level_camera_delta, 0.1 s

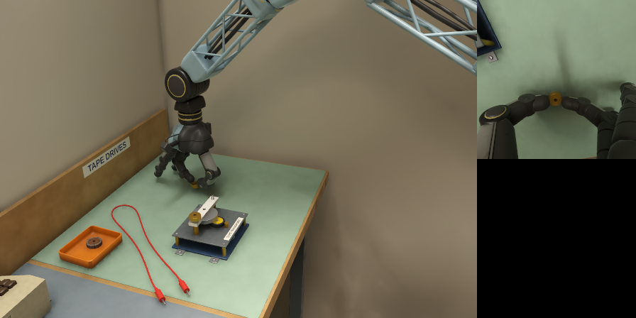R -125 589 1080, 1 100 0, -76 1 66, 18, tips 0 -23 158, 30 117 163, 0 18 160, -30 113 167. Camera 610, -1 43 90, 100 2 0

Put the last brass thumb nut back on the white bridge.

R500454499500496500485t500505498i500492505m500494497r500502498
